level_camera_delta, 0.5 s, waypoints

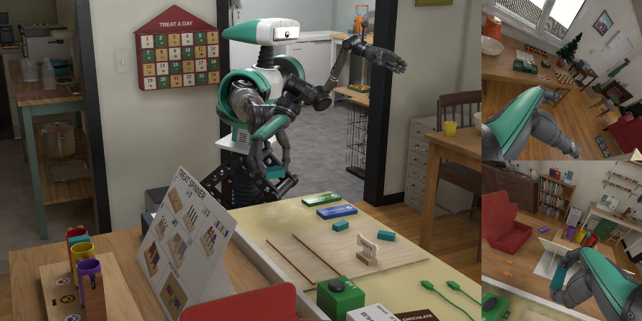R 74 464 1291, 13 94 -32, -94 1 -35, 45, tips 16 17 124, 24 76 125, 6 76 125, -10 43 56, -22 42 51. L 611 369 2259, 20 37 -90, -96 -12 -27, 96, tips 15 12 123, 21 -106 124, 4 -106 125, -13 -107 122, -28 -104 102. Base. Camera 1592, 0 32 95, 100 1 0

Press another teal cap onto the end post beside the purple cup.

R501500500500500500485t504534490i498483496m499484495r500500500l500500500 L500500500 B484484502
